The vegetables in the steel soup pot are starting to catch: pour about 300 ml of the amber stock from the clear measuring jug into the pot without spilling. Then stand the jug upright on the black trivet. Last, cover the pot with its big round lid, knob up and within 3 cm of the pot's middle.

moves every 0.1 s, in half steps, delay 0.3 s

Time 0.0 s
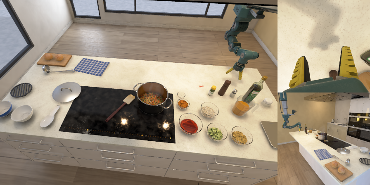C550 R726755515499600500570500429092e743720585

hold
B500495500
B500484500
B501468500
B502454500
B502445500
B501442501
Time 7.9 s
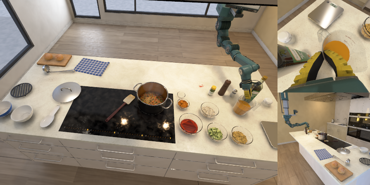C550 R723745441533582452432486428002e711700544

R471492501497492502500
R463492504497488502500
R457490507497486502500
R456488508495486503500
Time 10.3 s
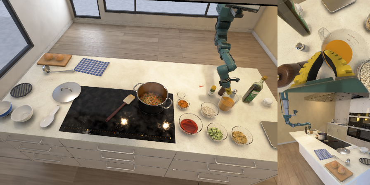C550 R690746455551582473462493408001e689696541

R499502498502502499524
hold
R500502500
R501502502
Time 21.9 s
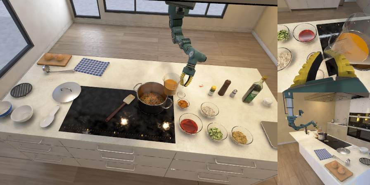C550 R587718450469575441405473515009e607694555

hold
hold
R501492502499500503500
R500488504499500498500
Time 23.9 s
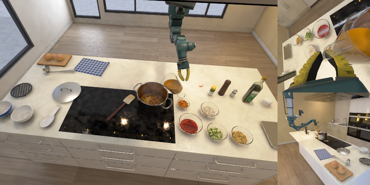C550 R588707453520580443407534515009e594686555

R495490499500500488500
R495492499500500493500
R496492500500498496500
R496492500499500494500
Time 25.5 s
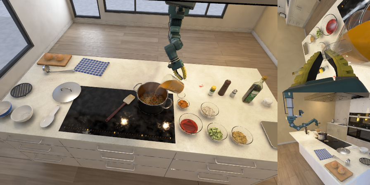C550 R584703453546568443424564515008e583684555

R496496500500500496500
R494494501501500497500
R495494499501500497500
R497496499501500497500
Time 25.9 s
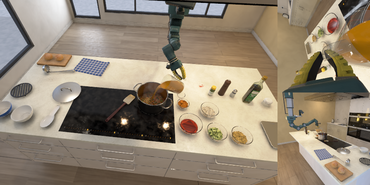C550 R583703453550565443428568515008e581683554

hold
hold
hold
hold
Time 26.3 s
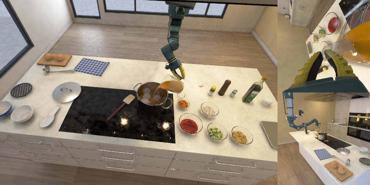C550 R583703453552564444431570516007e580683554

hold
hold
hold
hold
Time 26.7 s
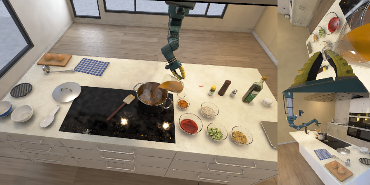C550 R583703453552564444431570516007e579683554

R497496499500500500500
hold
R496496500501500497500
R494496501500500496500
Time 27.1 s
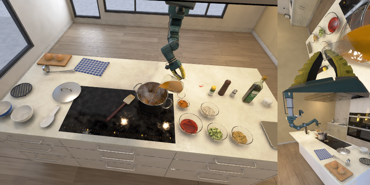C550 R583703453552564444431570516007e580683554

R491498501500500493500
R492498498500500493500
R492496498500500493500
R493494500499500494500
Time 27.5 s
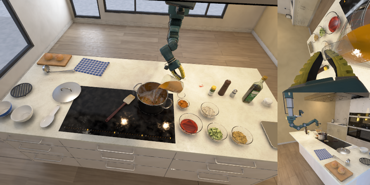C550 R582703453554562444433573516007e578683554

R494496501499500494500
R496498500500500496500
R495498499501500497500
hold
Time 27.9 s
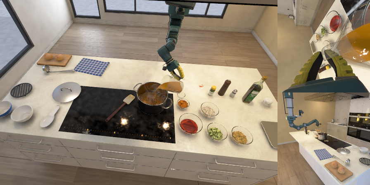C550 R580702453558558444438577516007e576682554

hold
hold
hold
R500498500
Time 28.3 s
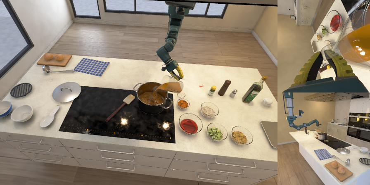C550 R580703453560557444440578516007e575682554

R500498500500500500500
hold
R502498499500500504500
R506498499501500509500
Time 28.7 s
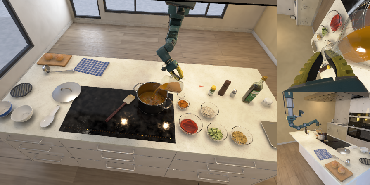C550 R580702453560557444440578516007e575682554

R514500501500500519500
R520502502500500528500
R526506501499500533500
R525508499498500536500
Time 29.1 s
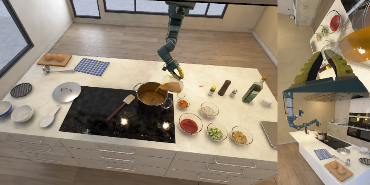C550 R581702453558559444437576516007e576682554

R522510501499500538500
R519510500500500539500
R513510499500500539500
R512510500499500538500
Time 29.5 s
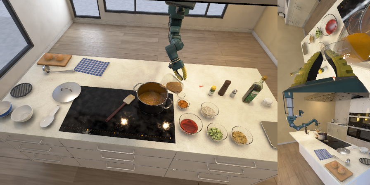C550 R586705453542571443420559515007e584685555

R507510500499502538500
R504512500500502539500
R500514500500500539500e530510503
R496520500500500539500e529514506
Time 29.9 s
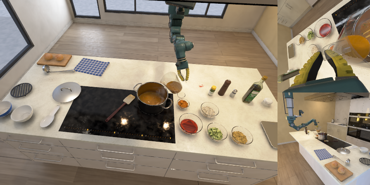C550 R589707453521579443407535515007e592687555

R491524501499500538500e526518508
R490524499498500539500
R487524498499500538500
R488522500500500535500
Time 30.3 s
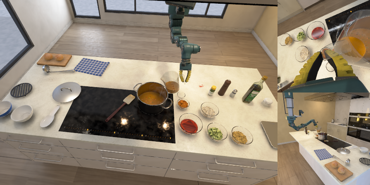C550 R588711453498582442401508515007e599689556

R488516500499502529500
R493510500500500519500
R497502499499500510500
hold
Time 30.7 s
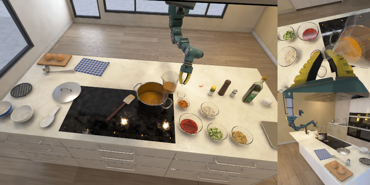C550 R586717453478578442402484514007e603694557

R500498500500500504500
hold
hold
hold
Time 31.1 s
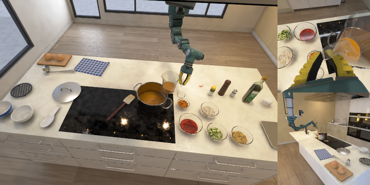C550 R585718453474577441403479515007e604696557

hold
B500499500
B500495500
B500490500
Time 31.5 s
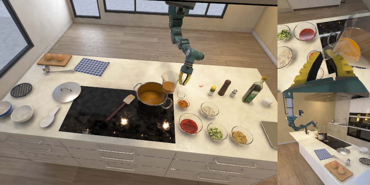C550 R585718453474577441403478515007e604696557

B500486500
B501483500
B501479500
B500475500
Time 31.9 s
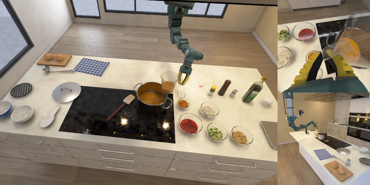C550 R583718453474577441403478515007e602696558

B501471500
B502467500
B501463500
B501460501
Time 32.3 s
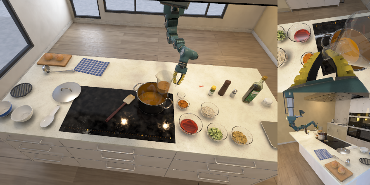C550 R573718455474577441403478515007e594696559

B501457501
B501454500
B502451500
B502448500
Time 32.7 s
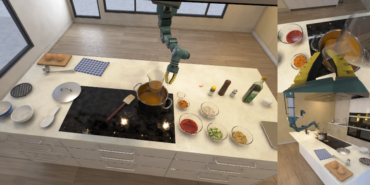C550 R558718456474577441403478514007e578696560

B501445500
B501442500
B502439501
B502436501
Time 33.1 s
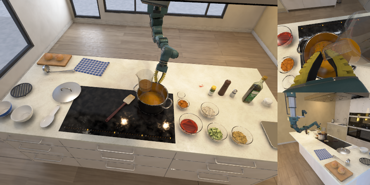C550 R536718459474577441403478514007e558696563

B502434500
B502433500
B502431500
B502429501
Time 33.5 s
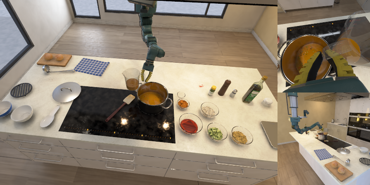C550 R510718462474577441403478514007e532696566

B502427501
B502426500
B502425500
B502424500
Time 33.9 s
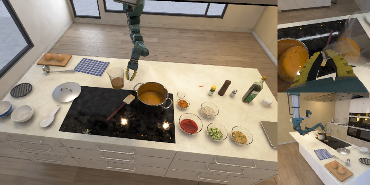C550 R481718465474577441403478514007e503696569

B502423501
B502423501
B502423501
B502422500
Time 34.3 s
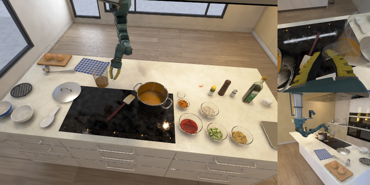C550 R449718469474577441403478514007e471696573

B502422500
B502422500
B502423500
B502424501
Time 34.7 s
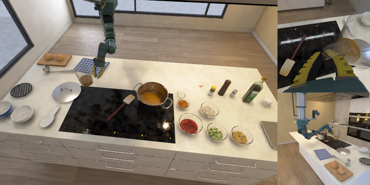C550 R416718473474577441403478514007e439696577

B502425501
B502426500
B501427500
B501429500
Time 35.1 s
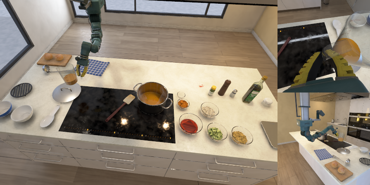C550 R380718477474577441403478514007e398696582

B502431501
B502432501
R500496500 B501434500
B501436500
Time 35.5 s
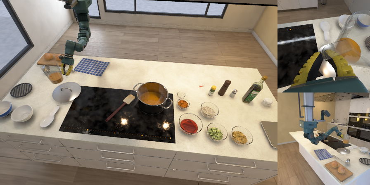C550 R353718481474577441403478514007e375696585

B502439500
B502442501
B501444500
B500447500
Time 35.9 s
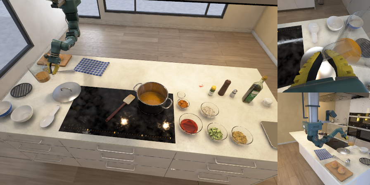C550 R323718484475577441403478514007e341696589

B501450500
B502453501
B501456501
B500460500
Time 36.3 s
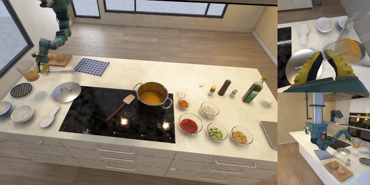C550 R303718487475577441403478514007e323696591

B500464500
B501467500
B501470500
B500474500
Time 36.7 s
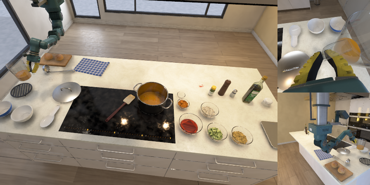C550 R283718489475577441403478513007e301696594

B500478500
B501482500
B501486500
B500490500
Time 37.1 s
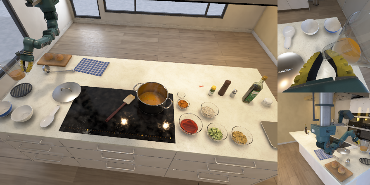C550 R273718490475577441403478513007e292696595

B500494500
hold
hold
hold
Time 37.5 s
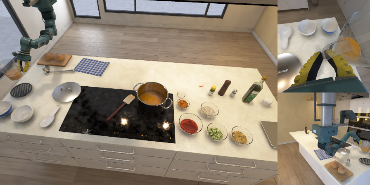C550 R267718491475577441403478513007e285696595

hold
R500498500
R497506499
R490518499500498504500
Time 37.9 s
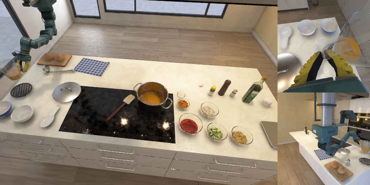C550 R267718491475577441403478513007e285696595

R481536499500496504500
R476550498500496504500
R471566498500496504500
R470574497500494504500
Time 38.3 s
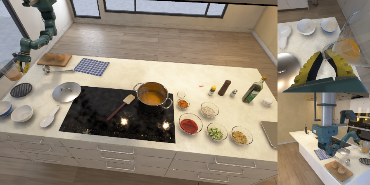C550 R266721491475577441403478512007e284697596

R474578499
R480572498500496504500
R488566500
R493558500
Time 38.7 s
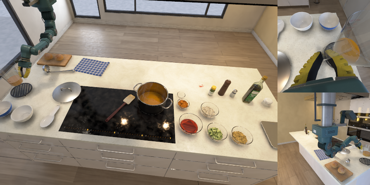C550 R260736490476577440403477509008e281704597

R498550501
R500540500498500501500
R502526499498500497500
R502518499499500491500
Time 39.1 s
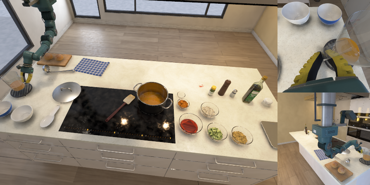C550 R257750490476577440403476507008e279710598

R502510499501500486500
R500506500502500483500
R498506501502500480500
R499506503501500481500
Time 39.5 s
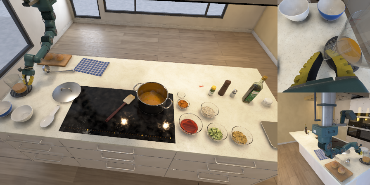C550 R258756490481577440402481507007e279712599

R501504502501500486500
R501504502502500492500
R501504502
hold
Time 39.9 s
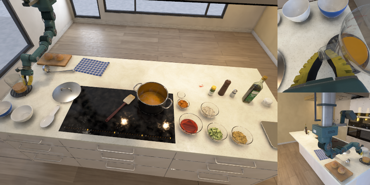C550 R258756490492579440400495507006e276711598

hold
R501506502500502496522
hold
hold
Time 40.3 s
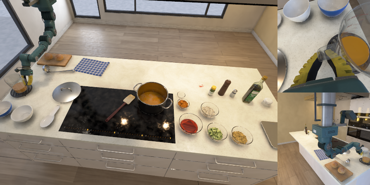C550 R258756490493580440400497507006e275711598

hold
R498496501
R499494505
R499492514
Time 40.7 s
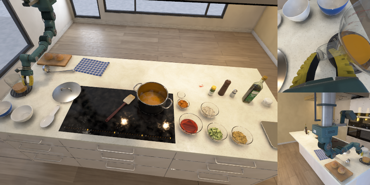C550 R258757490494580440400499508029e275711598

R501488525
R503484537
R504478546
R504468554
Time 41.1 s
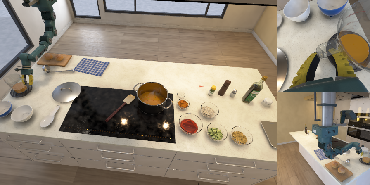C550 R258756492494580440400499508029e275712599

R504454558
R504438554
R504426546
R503424537501504497496
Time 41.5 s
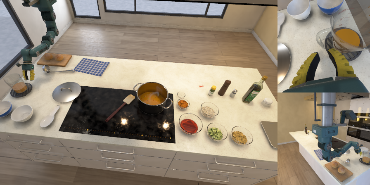C550 R258750502494580440400499508029e275717608

R505434527499510491500
R504452519497516488500
R506470510494522482497
R509488507495526480500
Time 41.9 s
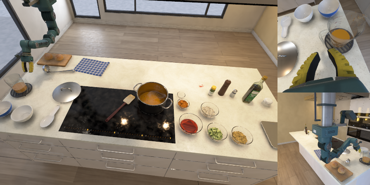C550 R259735512494580440400500510026e275717615

R507496505494528478500
R508496502491528477500
R508498502490528476500
R508498502492528475500
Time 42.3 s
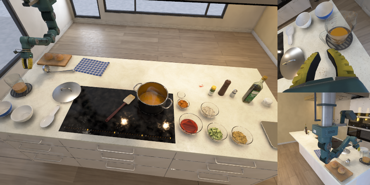C550 R261730514494578438404514526024e276716616

R507498505493528476500
R507498505493526476500
R508498502492526475500
R508498502492528475500
